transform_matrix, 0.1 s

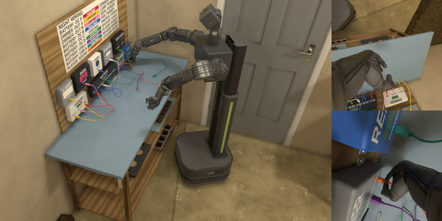R 589 -512 836, 80 44 -41, -23 -40 -88, 1, tips 13 29 90, 15 46 92, 5 38 52, -8 36 47, -18 35 43. L 524 247 993, 98 8 -18, 18 1 98, 12, tips 14 -22 91, 14 -57 91, 5 -36 62, -8 -34 56, -18 -33 50. Base. Camera 713 1648 2120, -17 -75 -64, -98 20 3
right matrix: 0.558 -0.234 0.796 0.589 -0.801 -0.403 0.443 -0.512 0.217 -0.885 -0.412 0.836; gripper: 0.001; thumb: 0.013 0.029 0.090; index: 0.015 0.046 0.092; middle: 0.005 0.038 0.052; ring: -0.008 0.036 0.047; little: -0.018 0.035 0.043
left matrix: -0.077 0.184 0.980 0.524 0.997 0.014 0.076 0.247 0.000 0.983 -0.185 0.993; gripper: 0.012; thumb: 0.014 -0.022 0.091; index: 0.014 -0.057 0.091; middle: 0.005 -0.036 0.062; ring: -0.008 -0.034 0.056; little: -0.018 -0.033 0.050
base: 0.000 0.000 0.000

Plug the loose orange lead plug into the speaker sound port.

right matrix: 0.557 -0.231 0.798 0.596 -0.801 -0.403 0.443 -0.514 0.219 -0.886 -0.409 0.837; gripper: 0.000; thumb: 0.019 0.052 0.074; index: 0.021 0.022 0.071; ring: -0.008 0.036 0.046; little: -0.018 0.034 0.044
left matrix: -0.077 0.186 0.980 0.525 0.997 0.013 0.076 0.246 0.002 0.982 -0.187 0.993; thumb: 0.014 -0.022 0.090; ring: -0.008 -0.034 0.055
